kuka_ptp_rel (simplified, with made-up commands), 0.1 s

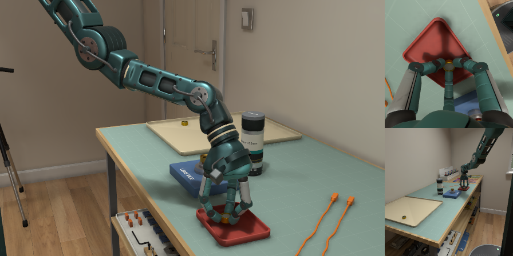R joints 70 34 43 -22 -42 -146, 239 -510 25, 0 0 -100, 4 100 0, 19, tips 0 -17 152, 16 9 152, -16 9 152. Torso joints 795. Base. Camera -373 -1033 447, 67 68 -28, 71 -70 0

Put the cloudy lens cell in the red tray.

PTP_REL {A1 -0.01, A2 0.07, A3 -0.38, A4 -0.15, A5 0.28, A6 0.20}
GRIP(4.4)
